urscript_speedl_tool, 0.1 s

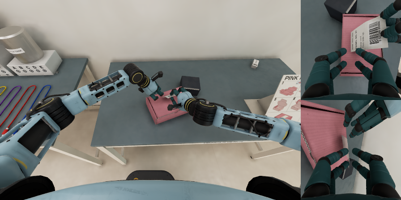R 127 486 368, -26 57 78, -18 -82 54, 7, tips 19 -13 130, 19 11 131, -19 10 131, -19 -12 131. L 42 522 412, 50 84 21, 37 1 -93, 20, tips 19 18 131, 19 -18 131, -19 -18 131, -19 19 131. Base. Head 0 55. Camera 1462, 0 82 57, 100 0 0

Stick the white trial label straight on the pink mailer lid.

speedl(in_tool([0.004, -0.023, 0.023, 0.01, -0.03, 0.03]), a=5) # right
rq_move(238) # right
set_thumb([0.000, 0.000, 0.000]) # right
set_index([0.000, 0.000, 0.000]) # right
set_middle([0.000, 0.000, 0.000]) # right
set_ring([0.000, 0.000, 0.000]) # right
speedl(in_tool([0.000, 0.000, 0.000, 0.00, 0.00, 0.00]), a=5) # left
rq_move(210) # left
set_thumb([0.000, 0.000, 0.000]) # left
set_index([0.000, 0.000, 0.000]) # left
set_middle([0.000, 0.000, 0.000]) # left
set_ring([0.000, 0.000, 0.000]) # left
set_base([0.000, 0.000, 0.00])
set_head([0.00, 0.00])
